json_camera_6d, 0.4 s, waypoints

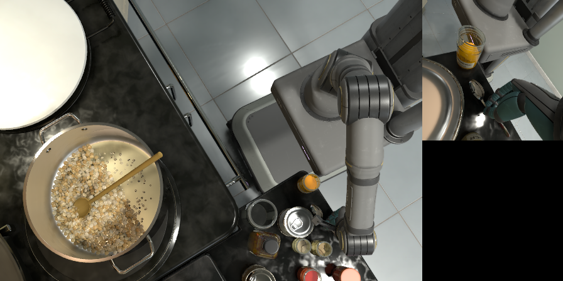R 300 218 1166, -32 43 84, 60 -59 54, 0, tips 13 34 104, 18 45 105, 3 45 105. Camera 1209, 0 -18 -98
{"arm": {"position": [0.300, 0.218, 1.166], "rotation": [-0.730, -0.680, 0.069, 0.602, -0.591, 0.537], "gripper": 0.000, "thumb": [0.013, 0.034, 0.104], "index": [0.018, 0.045, 0.105], "middle": [0.003, 0.045, 0.105]}}

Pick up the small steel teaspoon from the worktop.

{"arm": {"position": [0.305, 0.216, 1.113], "rotation": [-0.412, -0.908, 0.072, 0.641, -0.233, 0.732], "gripper": 0.000, "thumb": [0.014, 0.043, 0.101], "index": [0.017, 0.039, 0.102], "middle": [0.004, 0.042, 0.103]}}
